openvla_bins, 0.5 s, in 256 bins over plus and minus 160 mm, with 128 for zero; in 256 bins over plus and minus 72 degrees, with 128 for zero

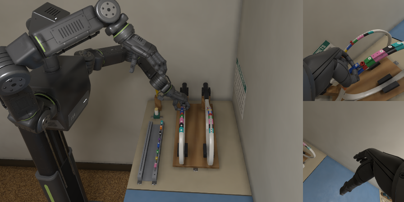R -12 -91 808, 8 83 56, 97 6 -22, 81, tips 13 -10 103, 18 89 104, 3 90 105, -11 90 102, -24 88 86. L 158 50 1369, 17 83 53, -98 8 18, 2, tips 14 -28 90, 16 -48 91, 5 -38 53, -9 -36 47, -18 -35 43. Base. Camera 1097, -8 -83 -56

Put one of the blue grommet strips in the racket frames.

128 128 128 128 128 128 255 128 128 128 128 128 128 128 128 128 128 128 128 128 128 128 128 132 130 128 128 128 0 128 128 128 128 128 128 128 128 128 128 128 128 128 128 128 128 128 128
